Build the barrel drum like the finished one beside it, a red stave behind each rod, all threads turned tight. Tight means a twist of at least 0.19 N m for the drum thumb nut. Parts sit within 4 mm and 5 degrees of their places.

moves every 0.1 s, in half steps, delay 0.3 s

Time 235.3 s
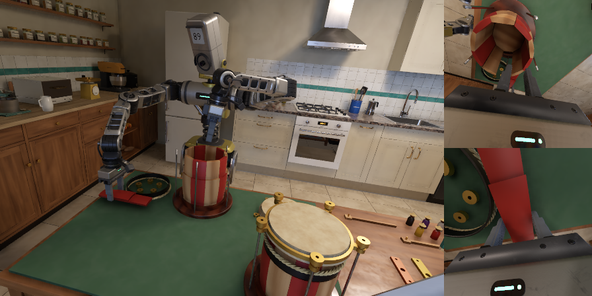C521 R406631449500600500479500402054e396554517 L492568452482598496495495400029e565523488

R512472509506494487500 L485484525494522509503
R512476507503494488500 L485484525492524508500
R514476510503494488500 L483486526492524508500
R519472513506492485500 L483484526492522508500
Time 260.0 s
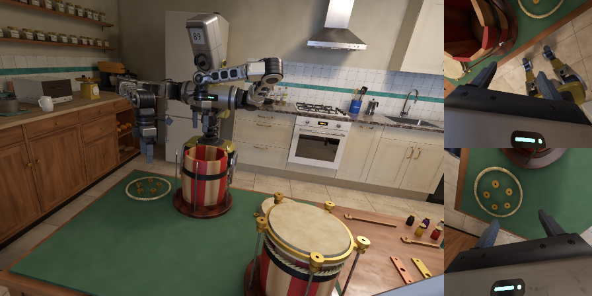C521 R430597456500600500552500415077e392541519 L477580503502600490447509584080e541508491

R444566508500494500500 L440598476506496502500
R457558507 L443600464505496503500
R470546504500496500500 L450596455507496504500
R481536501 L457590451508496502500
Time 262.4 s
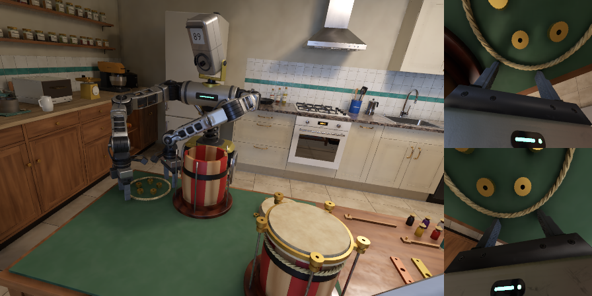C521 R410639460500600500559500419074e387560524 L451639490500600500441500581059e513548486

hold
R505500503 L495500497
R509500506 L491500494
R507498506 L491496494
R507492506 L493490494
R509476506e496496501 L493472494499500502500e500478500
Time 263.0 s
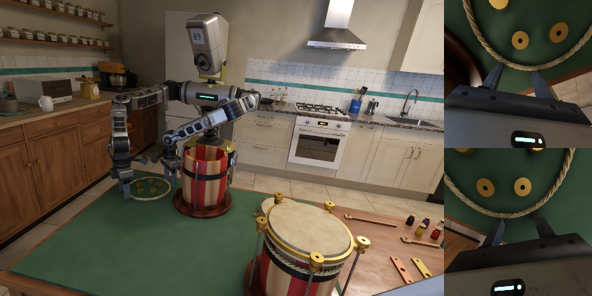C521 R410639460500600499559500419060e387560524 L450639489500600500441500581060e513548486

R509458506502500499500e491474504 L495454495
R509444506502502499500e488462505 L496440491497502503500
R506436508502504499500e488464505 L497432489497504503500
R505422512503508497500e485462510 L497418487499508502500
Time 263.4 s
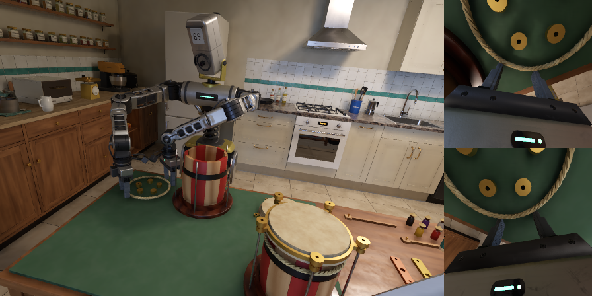C521 R410635460499600499559500419060e385558525 L450635489501600501441500581060e513545486

R503408513503512497500e481458516 L498404485499512502500
R502400515501514496500e481454516 L500398484497514503500e515470498
R504398516501514496500e486454515 L500396484499514504500e526448503
R506396516503514497500e490454514 L502392484499514504500
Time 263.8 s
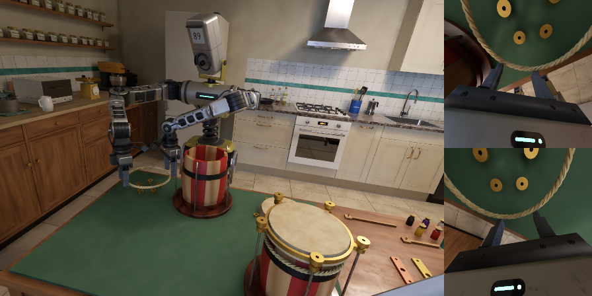C521 R409620461499600499554500416060e382549527 L451620488501600501445500584060e517535486

R508396515503516497500e495454511 L503392482499516504500
R517402513503516497500e500460506 L514398479499516504500
R531404508501516496500e509458498 L526402474499516504500
R553418504501516498500e520462489 L547414471499516504500
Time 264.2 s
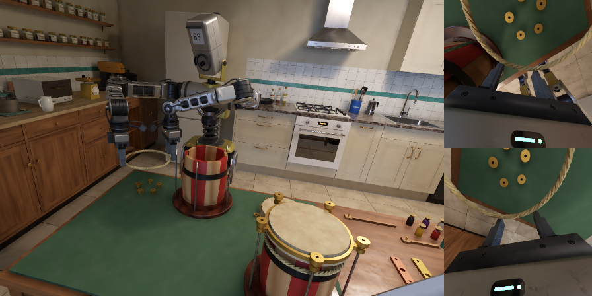C521 R408599463499600499545500411060e380539530 L452599486501600500455500589060e522524487

R572432501501516498500e531466477 L565430468499516502500
R588454495501516496500e539474469 L578452463499516502500
R596472491501514496500e547482463 L585472461499514504500
R601488488501512496500e552490460 L588488464499512504500
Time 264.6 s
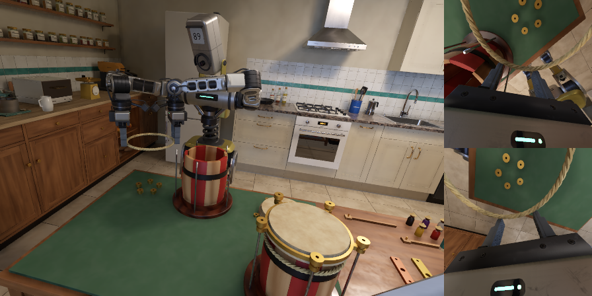C521 R414580465498600499533500406060e383531528 L461580481501600500467500594060e534517487

R603496486501510496500e556492461 L592496465499510504500
R605500487501510496500 L592498467499510502500
R606500485501510496500 L590500466499510502500
R604502484499510496500 L590500464499510502500
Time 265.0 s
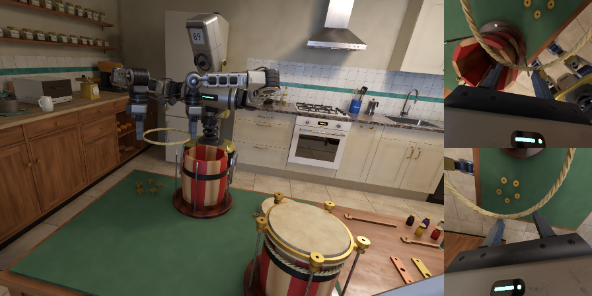C521 R432575463498600500523500403060e394528521 L480575474501600500477500597060e553517488

R603502486499510496500 L590502466499510502500
R599502487499508498500e571496474 L583502468499510502500e570516525
R588506488499508498500e566498478 L571506474499508502500e558514524
R560520493e542508484 L544518483e538516514
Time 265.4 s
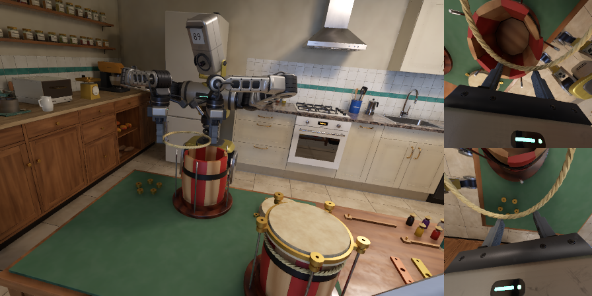C521 R452576460499600500515500401060e408528514 L501576468501600500485500599060e571521491

R534532497e517516490 L519532493501502502500e519518505
R516526500 L501524498
R512510501499500496500 L494510498
L494500500499500504500
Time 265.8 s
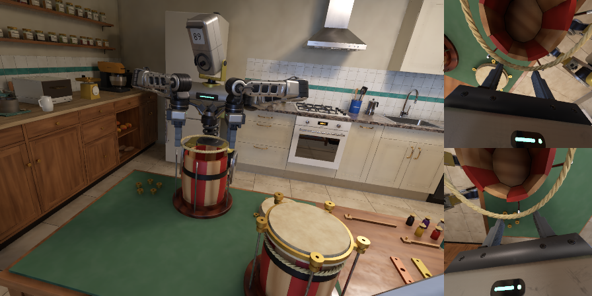C521 R465579458498600500510500401060e417529510 L515579463501600500489500599060e579525495

hold
hold
hold
R510510501 L492510500
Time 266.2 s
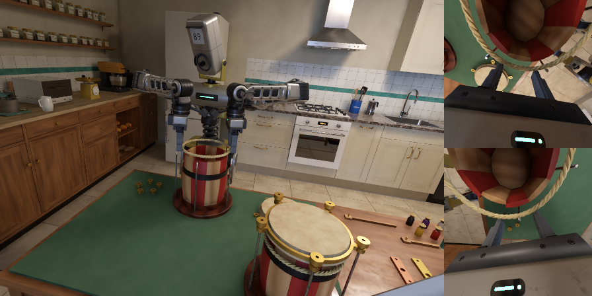C521 R466581458498600500510500400060e417530510 L515581463501600500490500599060e579525495

R510520501 L492520500
R510524501 L492522500
R510520501 L492518500
R512520501 L492520500
R512524501 L492524500
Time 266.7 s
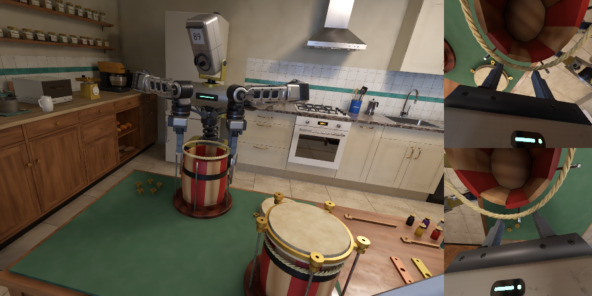C521 R466584458498600500510500401060e417532510 L515584463501600500490500599060e580527494

R512534501 L492538500
R512540501 L492542500
R512538501 L491540502
R512534501 L492538500
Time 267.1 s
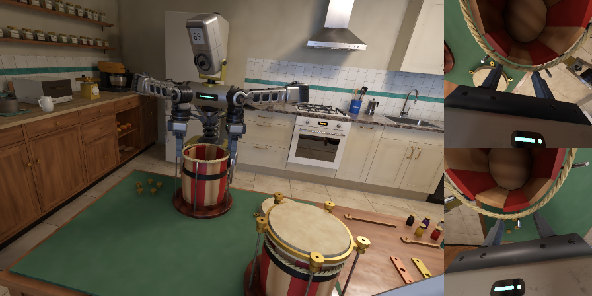C521 R466587458498600499510499400061e416534510 L515587463501600500490500599060e580528494

R512532501 L492536498
R512532501 L492532498e493502496
R513526499 L492524498e493500496
hold
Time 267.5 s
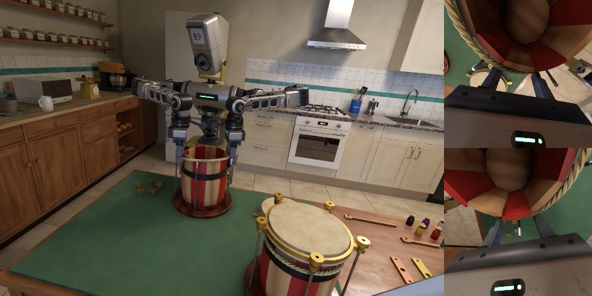C521 R466594458499600499510499400061e416538509 L515594463500600499490501600060e580531493

hold
hold
R502504501 L501502498498500499500
R494500500499498498500 L506496500496498499500
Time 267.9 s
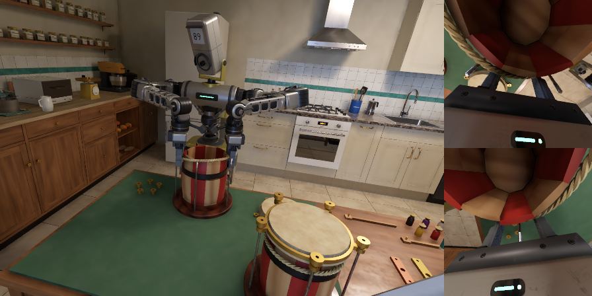C521 R466597458499600499510500400061e416539509 L515597464500600500490500600060e580531493

R492494500491500495500e475490508 L508486502489498495500
R494486500481500493500e463482513 L505478503481500493500
R498486501477500492500 L501476502477500492500
R500488500477500492500 L500476500477500492500
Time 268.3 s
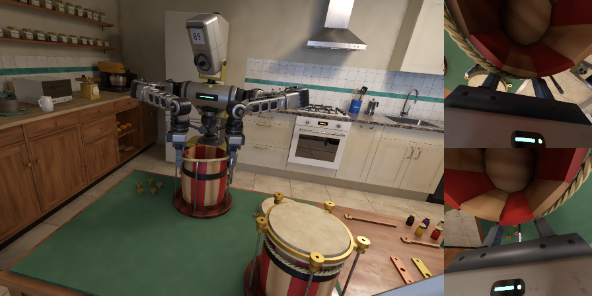C521 R465597458501600499511499401060e413538510 L516597463501600498490502599060e581530494

R501488498475500491500 L500478500477500492500
R500488500477500492500 L499478502479500492500
R499492502487500494500 L499486502487500494500
L500494500494500498500
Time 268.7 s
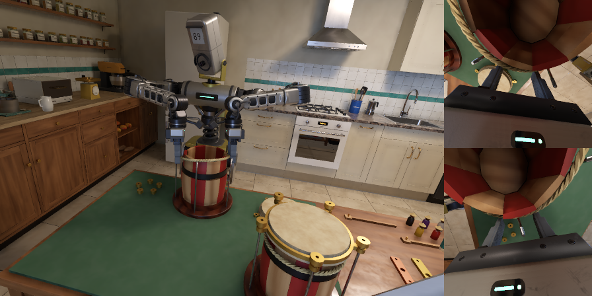C521 R465594458507598482510482402060e404536514 L516591464507598482491519598060e581527495

hold
R502500501500500500500
hold
R500500500
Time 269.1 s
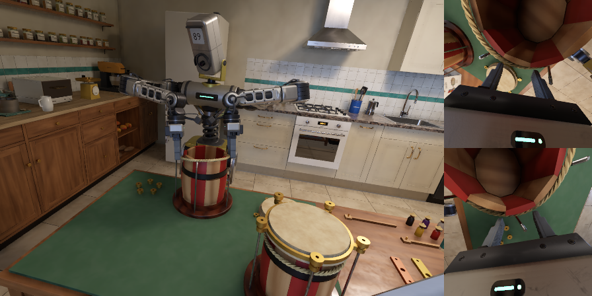C521 R465593458510596474509473404060e401535515 L516589464510596474491527596060e580525495

hold
hold
R506500500 L494502500
R510500501 L488502499
R514500502 L486502498
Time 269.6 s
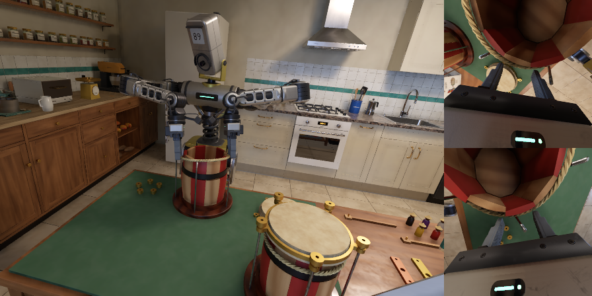C521 R465593458510596474509473404060e401535515 L516589464510596474491527596060e580525495

R514500502 L484500498502500501500
R515492500508498502500 L484496498507502504500
R515484500514496504500 L486492496514504508500
R518478501518496503500 L489488495518504511500
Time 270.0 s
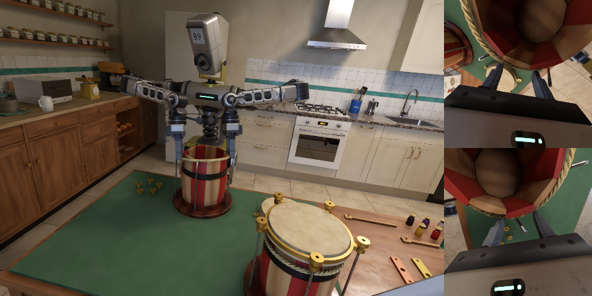C521 R466593458509596474508473404060e402535514 L515589464511596474490527596060e578525494

R518476503518496503500 L488486497518504511500
R516476502518496503500 L488486497518504511500
R516478500518496503500 L488486499518504511500
R518478501518496501500 L488486499518504511500
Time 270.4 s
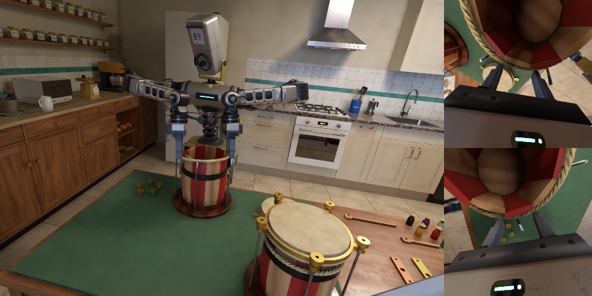C521 R466590458504599484508484402060e409534512 L515588463508598485489516598060e579526494

R518478503516496500500 L488486499516504510500
R518486503511496499500
L488494499502504507500
hold
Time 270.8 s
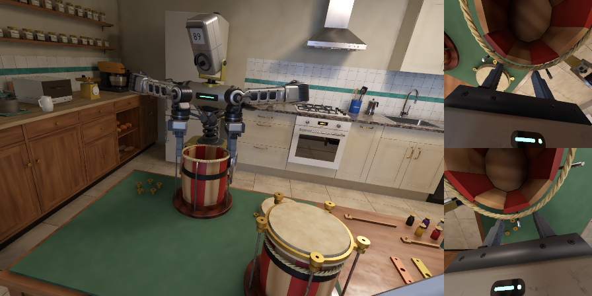C521 R466585457499600497508497400060e416532510 L515585463503600497488503599060e579527494

hold
hold
R515502504503496495500 L487502501503504505500
R517506505505496495500 L487506503505504505500
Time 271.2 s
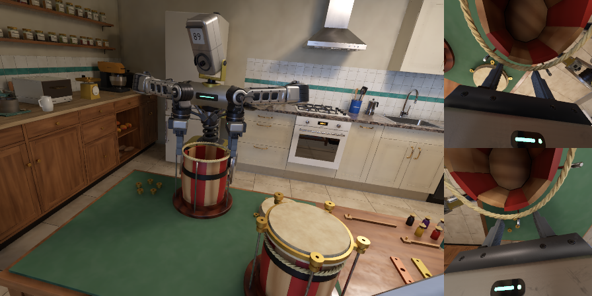C521 R466584457498600500508500400060e418532510 L515585463502600500488500599060e579527494

R517508505505496495500 L487506503505504505500
R517508505 L487504503503504505500
R517506507 L487504503
R517506507499496496500 L487504503
R517506505497496495500 L487506503495504505500
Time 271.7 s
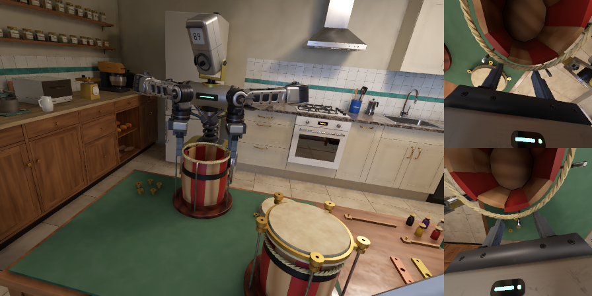C521 R466586458498600503508503400060e419533509 L515586463501600503488497599060e579528494

R518508503495496495500 L487508503
R515510504495496495500e493498502 L485508500495502505500e498496499
R515510504 L485508500
hold
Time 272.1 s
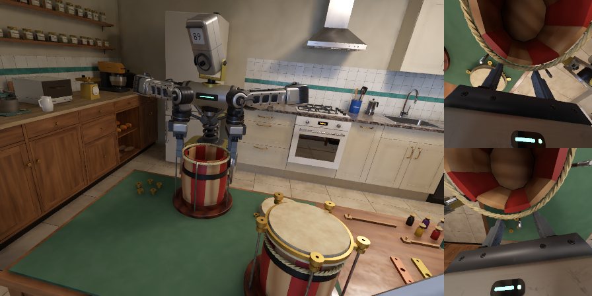C521 R466587458497600502508502400060e418534509 L515587463502600502489498599060e579528494

R518502503
hold
L487498501
hold
